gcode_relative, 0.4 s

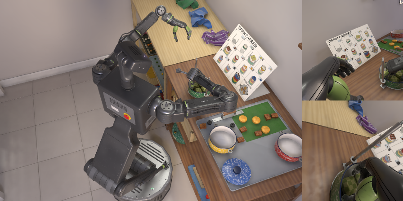R 483 -144 862, -1 0 -100, 99 17 -1, 35, tips 15 12 124, 15 80 125, 6 44 70, -10 42 61, -22 41 55. L 607 39 1067, -23 -39 -89, -60 78 -19, 60, tips 15 -9 125, 21 -85 125, 4 -84 125, -12 -85 122, -27 -87 109. Base. Camera -630 -669 2286, 47 38 -80, 59 -81 -4

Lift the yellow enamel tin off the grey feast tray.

T1 G91 G1 X1.4 Y-13.0 Z56.2 A-0.1 B0.5 C0.0 S34.9
T1 M100 (middle) 0.0 -0.4 1.6
T1 M100 (ring) 0.1 0.0 2.5
T1 M100 (little) -0.2 -0.1 1.3
